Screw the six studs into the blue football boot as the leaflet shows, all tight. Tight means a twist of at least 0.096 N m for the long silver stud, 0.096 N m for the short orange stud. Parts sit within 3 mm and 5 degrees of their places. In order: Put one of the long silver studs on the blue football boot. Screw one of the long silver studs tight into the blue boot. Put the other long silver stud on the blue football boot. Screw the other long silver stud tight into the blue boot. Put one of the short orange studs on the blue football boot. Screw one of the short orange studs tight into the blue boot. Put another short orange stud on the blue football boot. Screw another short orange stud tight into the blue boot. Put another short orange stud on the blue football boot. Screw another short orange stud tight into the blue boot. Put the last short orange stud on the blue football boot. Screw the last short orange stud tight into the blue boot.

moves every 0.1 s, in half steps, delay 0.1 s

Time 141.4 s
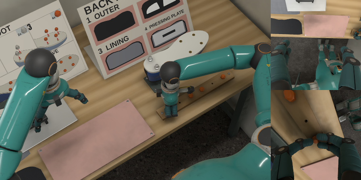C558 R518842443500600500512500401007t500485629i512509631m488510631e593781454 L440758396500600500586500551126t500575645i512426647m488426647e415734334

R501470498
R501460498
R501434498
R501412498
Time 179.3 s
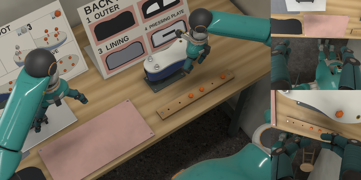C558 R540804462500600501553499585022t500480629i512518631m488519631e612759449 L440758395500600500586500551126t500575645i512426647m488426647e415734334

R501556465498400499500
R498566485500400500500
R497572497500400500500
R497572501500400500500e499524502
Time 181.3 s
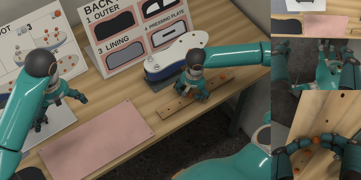C558 R539843456500600500411500545022t500480629i512518631m488519631e614777450 L440758396500600500586500551126t500575645i512426647m488426647e415734334

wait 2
Rt500505500i500495500m500495500
hold
Ri500495500m500495500
Rt500503501i500495500m500495500
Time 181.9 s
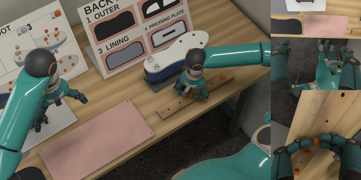C558 R539843456500600500411500545015t500483629i512515631m488516631e614777450 L440758396500600500586500551126t500575645i512426647m488426647e415734334

Rt500503500i500495500m500495500
Rt500503500i500495500m500495500
Rt500498500i500495500m500494500
Ri500500499m500494499
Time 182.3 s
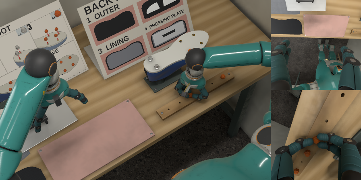C558 R539843456500600500411500545008t500486630i512511631m488511631e614777450 L440758395500600500586500551126t500575645i512426647m488426647e415734334

Rt500502499i500499499m500499499
Rt500505498i500498498m500499498
Rt500504498i500498499
hold
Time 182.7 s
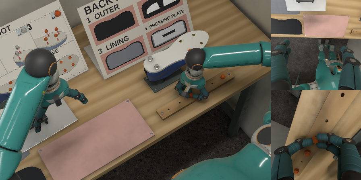C558 R539843456500600500411500545008t500484630i512510631m488509631e614777450 L440758396500600500586500551126t500575645i512426647m488426647e415734334

R500498500
R500494500
R498486499
R500480500
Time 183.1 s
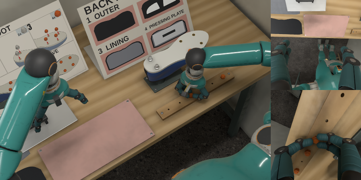C558 R539843456500600500411500545007t500485629i512510631m488509631e614777450 L440758396500600500586500551126t500575645i512426647m488426647e415734334

R500472500
R501462498
R501442498500492500500
R501416496500478500500e501458498
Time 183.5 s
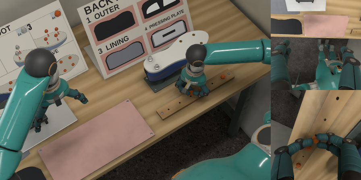C558 R539836455500600500411500545007t500485629i512510631m488509631e614774449 L440758396500600500586500551126t500575645i512426647m488426647e415734334

R501398496500452500500
R503392499500422500500
R500400515501404498500t500502500i500497498
R493416542501398498500i500496498
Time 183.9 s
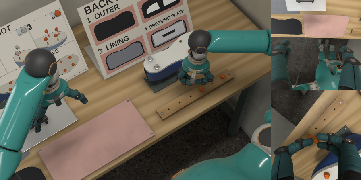C558 R540819455499600500402499520007t500485629i512510631m488509631e615765449 L440758395500600500586500551126t500575645i512426647m488426647e415734334

R485442569498398499500t500503499i500497499
R482474586498402499500e460500513
R479492594500404500500e459504512
R479498594502406501500e450506514
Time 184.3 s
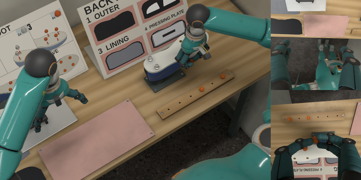C558 R537802468500600499420499440007t500485630i512510631m488509631e608763451 L440758396500600500586500551126t500575645i512426647m488426647e415734334

R480502592504408501500e450508512
R483502589504414499500e445502510
R484502579503424499500e446498506
R488500559502442501500
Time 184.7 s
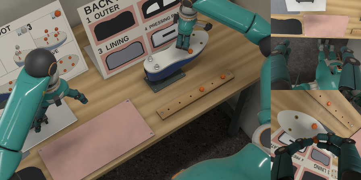C558 R533802488500600499475499403007t500485630i512510631m488509631e596764454 L440758396500600500586500551126t500575645i512426647m488426647e415734334

R493504537502464501500
R497500518504484501500
hold
hold
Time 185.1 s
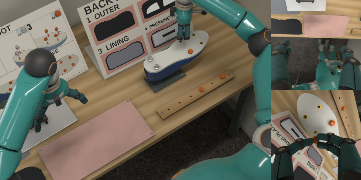C558 R531802497500600499504499400007t500485630i512510631m488509631e589764454 L440758396500600500586500551126t500575645i512426647m488426647e415734334

hold
R500514500
R500528500
R500534500
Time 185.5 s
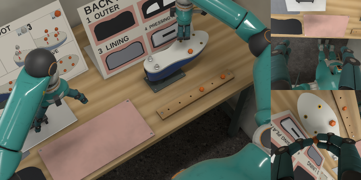C558 R531803497500600500505500400007t500485630i512510631m488509631e590764454 L440758396500600500586500551126t500575645i512426647m488426647e415734334

R500532500
R500526500
R500518500
R500512500
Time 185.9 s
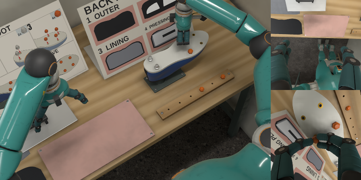C558 R531810497500600500505500400007t500485630i512510631m488509631e591768454 L440758396500600500586500551126t500575645i512426647m488426647e415734334

R500510500
R500508500
R500506500
hold
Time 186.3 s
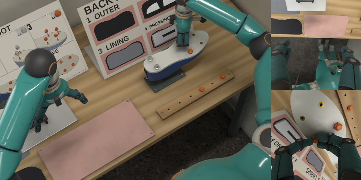C558 R531812497500600500505500400007t500485630i512510631m488509631e592769455 L440758396500600500586500551126t500575645i512426647m488426647e415734334

R500506500
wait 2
R500502500
R500498500
R500492500
R500488500
hold
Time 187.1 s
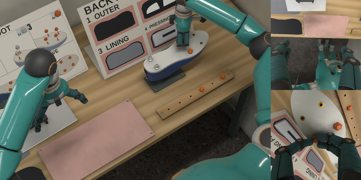C558 R531812497500600500505500400007t500486630i512510631m488510631e591768455 L440758396500600500586500551126t500575645i512426647m488426647e415734334

hold
Rt500502499i500498499m500498499
R500500500
Rm500499500
Rt500499500i500502500m500502500
Rt500495501i500508501m500508501
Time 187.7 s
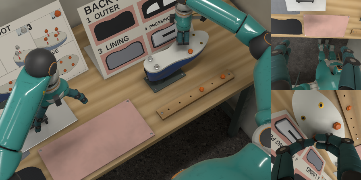C558 R531811497500600500505500400001t500488629i512506630m488507630e591768455 L440758396500600500586500551126t500575645i512426647m488426647e415734334

Rt500493502i500511501m500511501
Rt500494501m500509501
R500500500
hold
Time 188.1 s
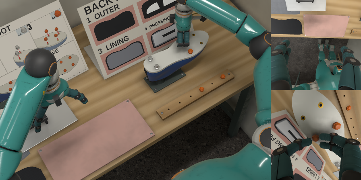C558 R531811497500600500505500400018t500482630i512516631m488517631e591768454 L440758396500600500586500551126t500575645i512426647m488426647e415734334

Ri500501500
hold
R499500502
R499500504
R499502502
R500504500
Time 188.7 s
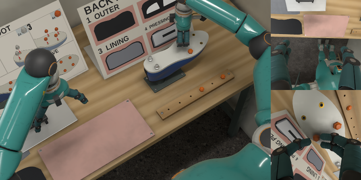C558 R531810497500600500505500400020t500481630i512518631m488518631e591768455 L440758396500600500586500551126t500575645i512426647m488426647e415734334

R500510500
R500512500
R500510500
R500506500
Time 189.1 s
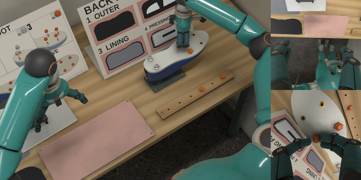C558 R531812497500600500505500400020t500481630i512518631m488518631e591769455 L440758396500600500586500551126t500575645i512426647m488426647e415734334

hold
hold
hold
R500500500500494500500t500506500i500495500m500495500
R500500500500492500500
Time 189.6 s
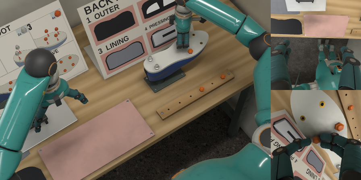C558 R531813497500600500505500400020t500481630i512518631m488518631e591769455 L440758396500600500586500551126t500575645i512426647m488426647e415734334

Ri500495500m500495500
Rt500503500i500495500m500495500
Rt500498500i500495500m500495500
R500500500500502500500i500499500m500494500
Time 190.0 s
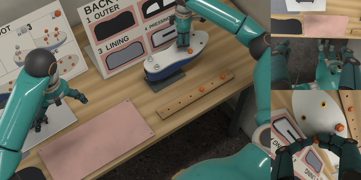C558 R531813497500600500508500400009t500486630i512512631m488512631e591769455 L440758396500600500586500551126t500575645i512426647m488426647e415734334

R500500500500504500500m500494499
R501502503500506500500m500494499
R501502503500510500500t500503498i500497498m500498498
R501502503500522500500t500505498i500495498m500497498
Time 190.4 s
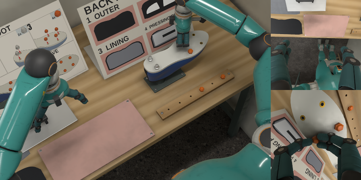C558 R531813497500600500506500400009t500484630i512511631m488509632e591769455 L440758395500600500586500551126t500575645i512426647m488426647e415734334

R501500503500556500500t500506497i500494497m500496496
R501500503500590500500e500494500
R501500503500608500500t500505498m500494497
R501500503500612500500
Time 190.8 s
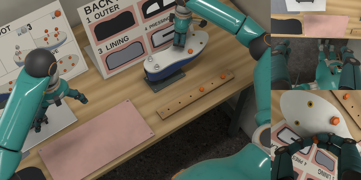C558 R531813497500600500467500406007t500486629i512511631m488509631e591769455 L440757395500600500586500551126t500575645i512426647m488426647e415734334

R502500501498610499500i500494497
R502500501498610499500
R502500501500610500500e502498501
R502500501500610500500
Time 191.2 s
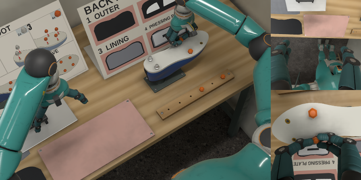C558 R531813497500600500408500460007t500486629i512511631m488509631e591770455 L440758396500600500586500551126t500575645i512426647m488426647e415734334

R502500501500610500500
R500500500500608500500
R501500498500610500500e502498501
R501500498498608499500
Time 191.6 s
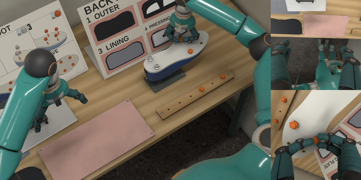C558 R531813497500600500409500540007t500486629i512511631m488509632e591770455 L440757395500600500586500551126t500575645i512426647m488426647e415734334

R500500500497608501500
R500500500500610500500
R498500499500610500500e500498500
R498500499500610500500
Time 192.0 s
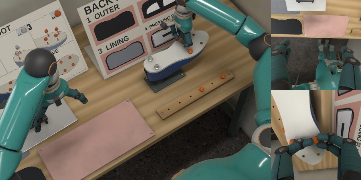C558 R531813497500600500467500594007t500486629i512511631m488509632e591770455 L440757396500600500586500551126t500575645i512426647m488426647e415734334

R498500499500608500500
R498500499500608500500
R497500501500610500500
R497500501500608500500e501496498
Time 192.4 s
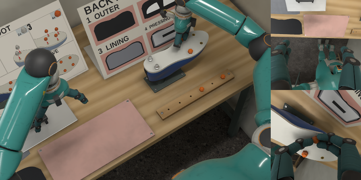C558 R531813497500600500547500588007t500486629i512511631m488509632e591770455 L440757396500600500586500551126t500575645i512426647m488426647e415734334

R497500501499608502500
R497500501499610502500
R497500501500610500500
R499500504500602500500
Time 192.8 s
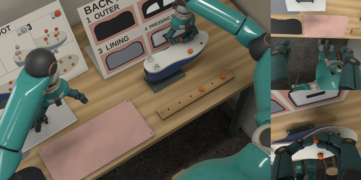C558 R531813497500600500596500527007t500486629i512511631m488509632e591770455 L440757395500600500586500551126t500575645i512426647m488426647e415734334

R499500504500564500500
R499500504500524500500
hold
hold
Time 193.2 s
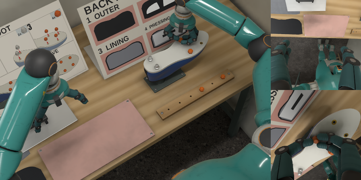C558 R531813497500600500598500478007t500486629i512511631m488509632e591771455 L440757395500600500586500551126t500575645i512426647m488426647e415734334

R499500502500498500500t500503499i500495497m500496498
R499500504500494500500t500501499i500498499m500499499
R499500504500490500500t500499500i500501500m500501500
R499502502502480501500t500498500i500502500m500502500
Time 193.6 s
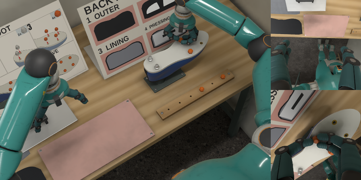C558 R531813497500600500598500480007t500486629i512511632m488510632e591771455 L440757395500600500586500551126t500575645i512426647m488426647e415734334

R499502502502444501500t500496500i500503500m500503500
R501502503500404500500t500495500i500504500m500504500e500494500
R502500501501386498500i500507499m500510499
R502500501501382498500i500505499m500510499
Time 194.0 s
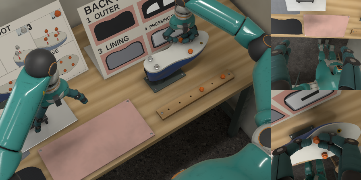C558 R531813497500600500595500530015t500481629i512515632m488513632e591771455 L440757395500600500586500551126t500575645i512426647m488426647e415734334

R500500500500384500500i500502499m500506499
R502500501500386500500m500501500e504494499
R503500499500384500500m500498500
R501500498500384500500t500501500
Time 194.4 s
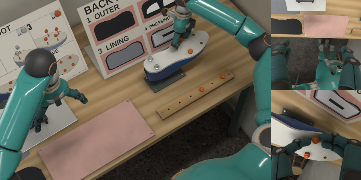C558 R531813497500600500539500592022t500480629i512519631m488520631e591770455 L440758396500600500586500551126t500575645i512426647m488426647e415734334

R500500500500384500500
R500500500500382500500
R500500500500382500500e503494499
R502500501500384500500
